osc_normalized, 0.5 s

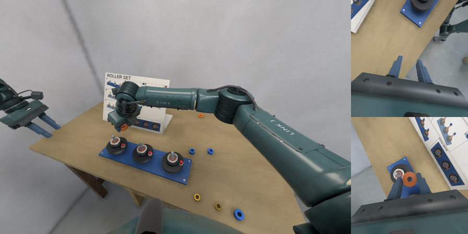R 525 153 145, 33 37 -87, 73 -69 -1, 37. L 540 439 146, -3 -34 -94, -100 9 0, 38. Base. Camera 115 -14 490, 78 -12 -61, -16 -99 0

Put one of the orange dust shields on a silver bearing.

[-0.094, 0.277, -0.088, 0.000, -0.006, 0.145, 1.00, 0.000, 0.000, 0.000, 0.000, 0.000, 0.000, 0.32, 0.000, 0.000, 0.000]
